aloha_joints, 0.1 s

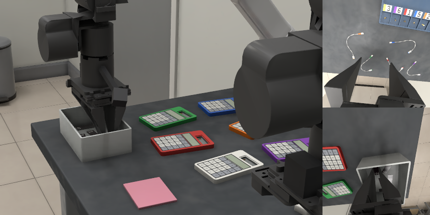R joints 7 44 68 68 91 91, 505 -203 16, 1 -2 -100, 99 11 0, 14. L joints 2 26 75 80 91 2, 400 292 112, -1 2 -100, -1 100 2, 75. Camera 744 605 434, -35 -85 -39, -93 38 1
[0.028, 0.452, 1.306, 1.397, 1.589, 0.043, 1.00, 0.123, 0.763, 1.186, 1.189, 1.588, 1.581, 0.18]

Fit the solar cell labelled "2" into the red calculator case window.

[0.028, 0.452, 1.306, 1.397, 1.589, 0.043, 1.00, 0.182, 0.768, 1.158, 1.220, 1.727, 1.630, 0.17]
